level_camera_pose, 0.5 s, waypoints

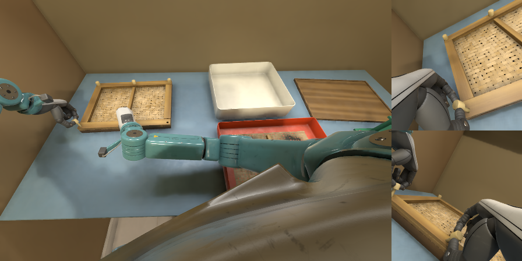R -278 468 336, -39 85 35, -22 -46 86, 4, tips 18 32 106, 20 59 109, 6 44 70. L -472 468 334, 24 95 -21, 29 -28 -92, 4, tips 18 -32 107, 18 -58 108, 6 -44 70. Base. Head -26 57. Camera 514, 0 84 54, 100 0 0
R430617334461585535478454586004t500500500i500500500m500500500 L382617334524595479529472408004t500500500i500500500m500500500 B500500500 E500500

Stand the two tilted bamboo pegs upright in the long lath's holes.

R430616334471592527473465590000t500506496i501491494m500500494 L382616333513598488531485406000t502481489i504519488m500500495
